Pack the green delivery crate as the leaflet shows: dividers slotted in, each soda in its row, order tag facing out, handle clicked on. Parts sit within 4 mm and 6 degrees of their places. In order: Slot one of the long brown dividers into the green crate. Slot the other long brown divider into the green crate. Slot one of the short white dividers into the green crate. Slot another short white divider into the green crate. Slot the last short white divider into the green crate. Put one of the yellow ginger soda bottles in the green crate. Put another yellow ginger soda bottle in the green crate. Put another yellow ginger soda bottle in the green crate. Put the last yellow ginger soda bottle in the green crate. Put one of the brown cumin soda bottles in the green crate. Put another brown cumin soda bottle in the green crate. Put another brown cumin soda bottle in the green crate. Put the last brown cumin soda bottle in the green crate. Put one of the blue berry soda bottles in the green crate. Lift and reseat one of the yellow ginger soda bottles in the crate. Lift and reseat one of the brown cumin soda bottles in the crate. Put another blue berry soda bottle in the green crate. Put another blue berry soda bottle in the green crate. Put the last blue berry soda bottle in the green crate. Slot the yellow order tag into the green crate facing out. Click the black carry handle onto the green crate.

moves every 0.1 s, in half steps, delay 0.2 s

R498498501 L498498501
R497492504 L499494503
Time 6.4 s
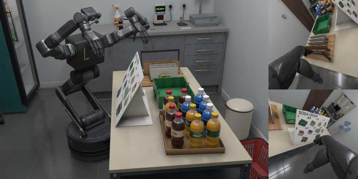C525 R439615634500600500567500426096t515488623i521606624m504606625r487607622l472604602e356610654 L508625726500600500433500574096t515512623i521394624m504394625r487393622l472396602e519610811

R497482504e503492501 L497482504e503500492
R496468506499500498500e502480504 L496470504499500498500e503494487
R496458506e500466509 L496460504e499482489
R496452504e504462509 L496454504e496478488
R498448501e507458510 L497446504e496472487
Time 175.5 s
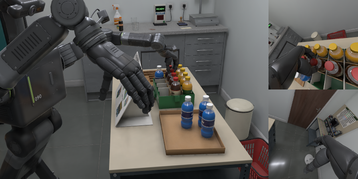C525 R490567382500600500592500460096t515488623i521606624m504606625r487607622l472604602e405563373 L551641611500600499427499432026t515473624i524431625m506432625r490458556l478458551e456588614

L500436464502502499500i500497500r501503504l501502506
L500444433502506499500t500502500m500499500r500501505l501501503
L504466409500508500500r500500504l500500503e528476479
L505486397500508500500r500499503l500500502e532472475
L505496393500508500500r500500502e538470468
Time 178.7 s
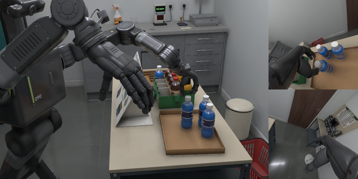C525 R490567382500600500592500460096t515488623i521606624m504606625r487607622l472604602e405563373 L558633521500600500412500453040t515481624i524425625m506425625r490460566l479461560e488573572

L495538498t500489500i500511500m500512500
L497516499t500497499i499501500m500501499
Lt501495498i499500499m500500498r500500498l500500499
Lt501489497i499503499m500503498r500500497l501500497
Lt501489497i499506498m500505498r500500497
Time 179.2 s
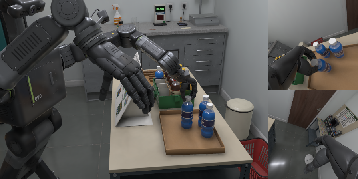C525 R490567382500600500592500460096t515488623i521606624m504606625r487607622l472604602e405563373 L558640520500600500412500453023t515472625i524434625m506435625r490460566l479461560e489576571

L497498499i499507498m500506498r500500497l501499497
Lt501490497i499507498m500507498r500500497
Lr500500497l500500498
Lm500506499r500500497l500500498
L498498501l500499498
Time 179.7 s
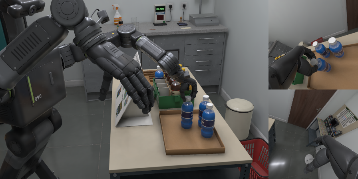C525 R490567382500600500592500460096t515488623i521606624m504606625r487607622l472604602e405563373 L558641520500600500412500453021t515470624i524434625m506435624r490460561l479460555e489576571

L498494501r500499497l500499498
L498476501
L498450501t500489497l500499498e494474501
L498418501r499499499
L496396500
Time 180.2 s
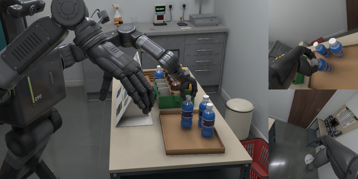C525 R491568382500600500592500460096t515488623i521606624m504606625r487607622l472604602e405563373 L558638520500600500412500453021t515470624i524434625m507435625r490459557l479459552e489576571

L496388500
L498386501r500498499
L499390498e489456487
L498390501e487454487
L492398520e483462502
